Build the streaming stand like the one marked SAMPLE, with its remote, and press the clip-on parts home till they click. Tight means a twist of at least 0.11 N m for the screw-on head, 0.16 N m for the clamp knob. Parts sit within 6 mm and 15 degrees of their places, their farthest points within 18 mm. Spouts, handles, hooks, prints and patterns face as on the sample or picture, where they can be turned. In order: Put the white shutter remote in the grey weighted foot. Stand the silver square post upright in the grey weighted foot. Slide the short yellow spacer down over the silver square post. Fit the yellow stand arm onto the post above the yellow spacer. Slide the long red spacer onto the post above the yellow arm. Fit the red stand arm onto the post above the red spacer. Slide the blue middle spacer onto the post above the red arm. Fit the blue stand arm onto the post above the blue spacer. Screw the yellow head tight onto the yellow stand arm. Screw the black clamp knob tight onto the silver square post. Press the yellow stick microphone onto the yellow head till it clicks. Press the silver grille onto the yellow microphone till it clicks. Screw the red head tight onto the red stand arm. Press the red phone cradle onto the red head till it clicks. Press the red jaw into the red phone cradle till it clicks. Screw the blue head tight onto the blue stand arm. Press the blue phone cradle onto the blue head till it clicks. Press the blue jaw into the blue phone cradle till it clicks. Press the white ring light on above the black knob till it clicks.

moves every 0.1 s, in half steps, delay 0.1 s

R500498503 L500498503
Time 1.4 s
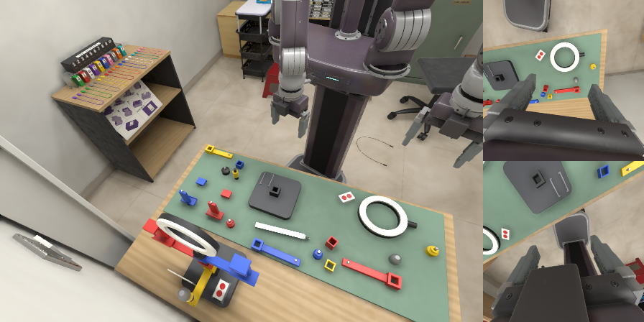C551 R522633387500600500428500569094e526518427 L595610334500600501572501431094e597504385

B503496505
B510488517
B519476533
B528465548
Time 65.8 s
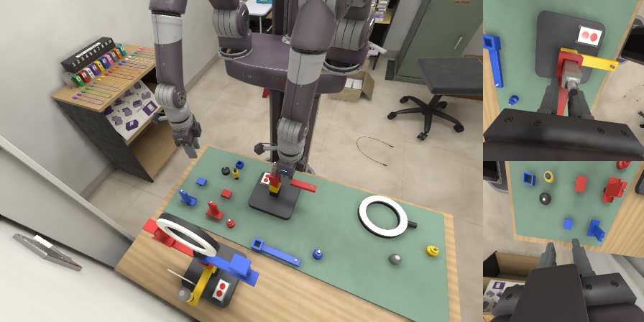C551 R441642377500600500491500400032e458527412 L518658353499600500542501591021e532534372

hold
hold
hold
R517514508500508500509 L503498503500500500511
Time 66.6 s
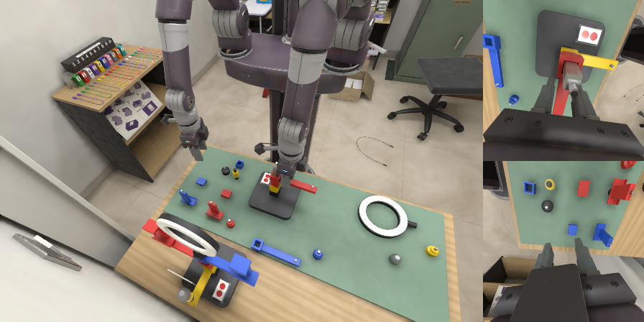C551 R448649380500600500481500402041e460530409 L519657352499600500542500591032e534533372

R593588541499534501500 L566460474499486499500
R589586540497532500500 L588466462499472499500
R583580537499530499500 L607472453501458499500
R565564530500522500500 L620476445501452499500
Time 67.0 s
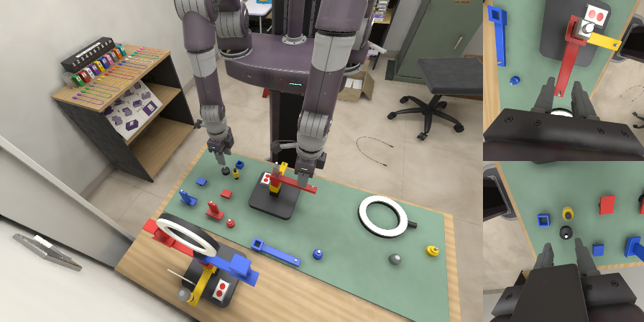C551 R466668387500600500458500409041e470542402 L532650346499600499532501595032e544527371

R545544520500514500500 L621476444500450497500
R522520509 L619476447500452497500
L610476453500458497500
R500498500 L587480463500468497500
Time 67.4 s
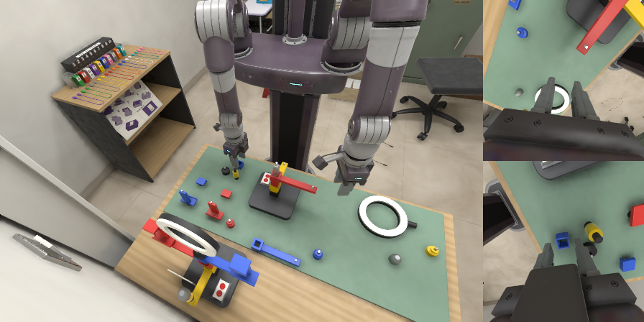C551 R476678392500600501448500415041e477551399 L556645335499600500498500600032e561525367

L559486475500478497500
L529492486499488499500
L510496495
hold
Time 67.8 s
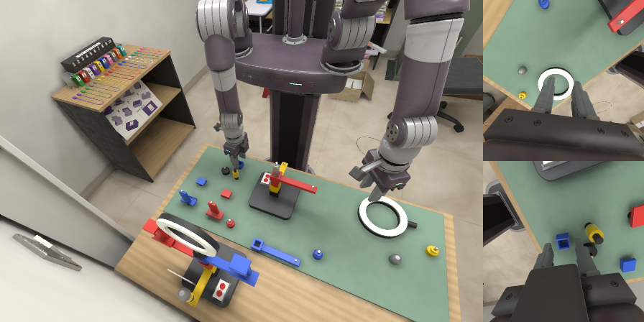C551 R477678391500600500448500415041e477552401 L569642329499600500481499598032e569525366

hold
hold
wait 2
L497498503
hold
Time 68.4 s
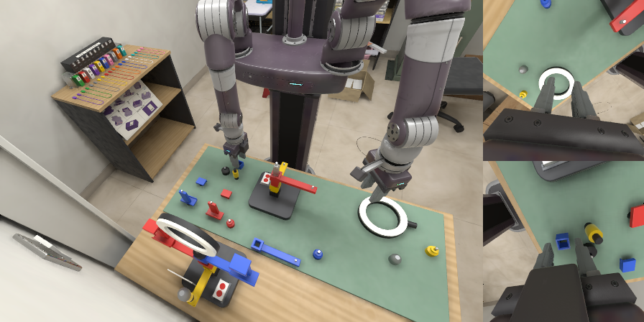C551 R477678391500600500448500414041e477552401 L570642328499600500481500598032e569525366

hold
hold
R499510504499502501500e498510482 Le499500501
R497522506e496520477
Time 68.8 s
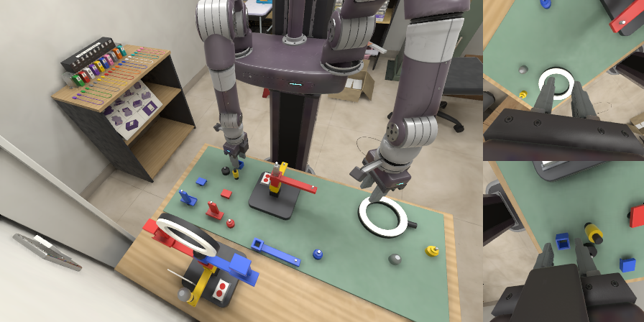C551 R476678391500600500448500415041e477552401 L569642329499600500481500598032e569525366

R497526506e495526482
R499522504e497524489
R500514503e497514492
R500506503499500499460
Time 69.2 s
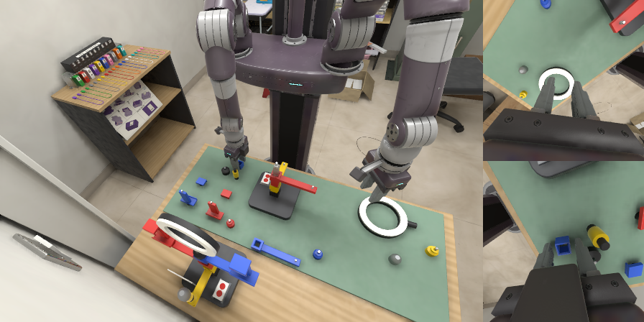C551 R476683392500600500447500415041e477556397 L569642328499600500481500598032e569525366

hold
hold
hold
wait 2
Re502502513 Le501500499
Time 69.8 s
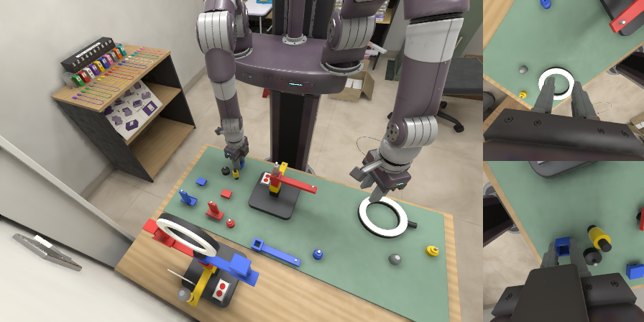C551 R476684392500600500447500415024e477557397 L569642328499600500481500598032e569525366

hold
R499480504503500500500
R499456504507500498500
R500432500513500498500
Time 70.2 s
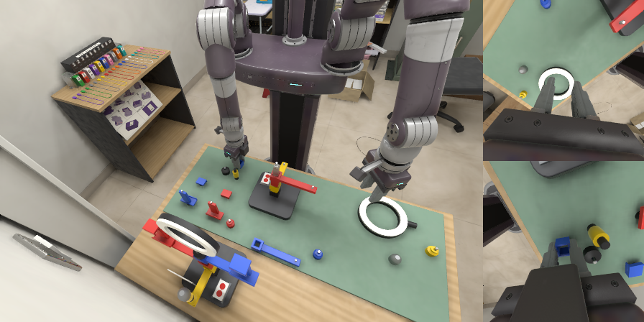C551 R476681392500600501447501415024e477556399 L569642328499600500481500598032e569525366

R503418494514500497500
R508406471508502497500
R510402449503502500500
R512398432499504501500
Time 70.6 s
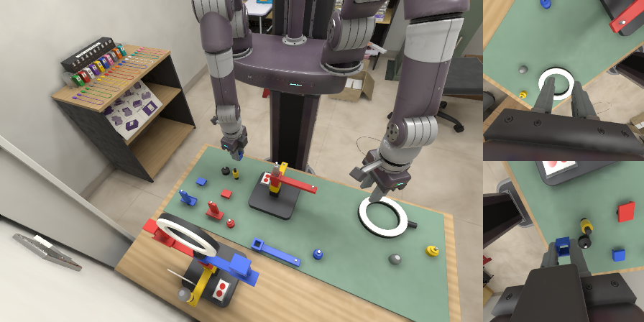C551 R477664388502600507447507416024e477542402 L569642329499600500481500598032e569525366

R516398424
R526402420497502500500
R537408420496500502500
R558420423494494500500
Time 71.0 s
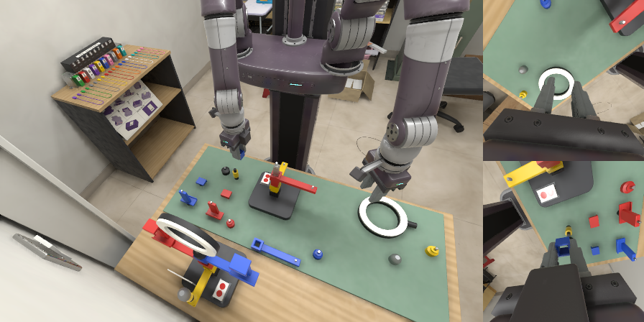C551 R481643372501600505445505416024e481529407 L569642328499600500481500598032e569525366

R581436431494490500500
R597460443494486500500
R602478456493484499500
R587490469494486497500
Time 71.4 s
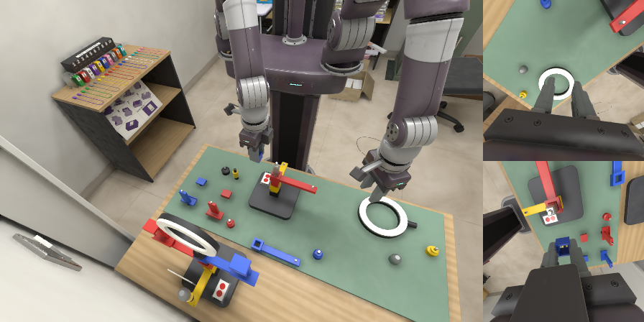C551 R495633360499600502450502413024e490526407 L569642328499600500481500598032e569525366

R563496482497490497500
R532498492
R511498500499498499500
hold
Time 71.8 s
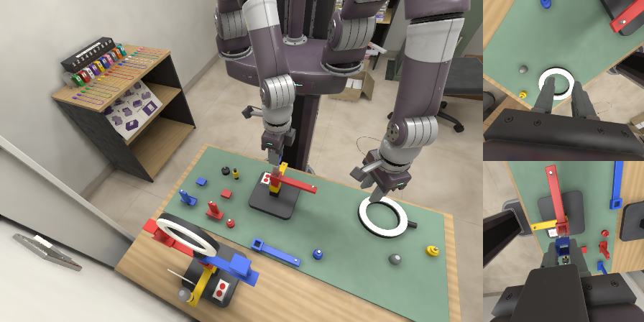C551 R509631355500600500457500410024e496528405 L569642328499600500481500598032e569525366

hold
hold
hold
R499514504
R500526506499500501500
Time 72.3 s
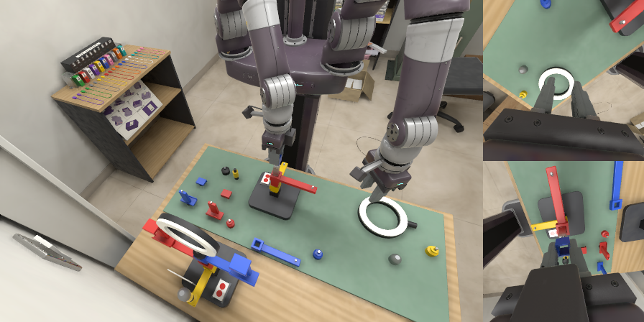C551 R510631355500600500457500410024e497528406 L569642328499600500481500598032e569525366

R500528506
R500522503
R497520503
R497516503
